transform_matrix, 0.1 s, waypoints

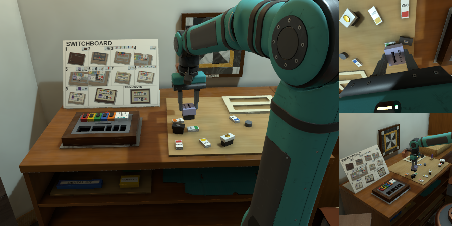R 516 190 886, 1 -1 -100, -26 97 -1, 44. Camera -379 145 1318, 88 11 -46, 12 -99 -1
matrix: -0.965 -0.261 0.005 0.516 -0.261 0.965 -0.009 0.190 -0.003 -0.010 -1.000 0.886; gripper: 0.044

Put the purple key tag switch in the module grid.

matrix: -0.911 -0.412 0.002 0.507 -0.412 0.911 0.001 0.234 -0.002 0.000 -1.000 0.891; gripper: 0.034
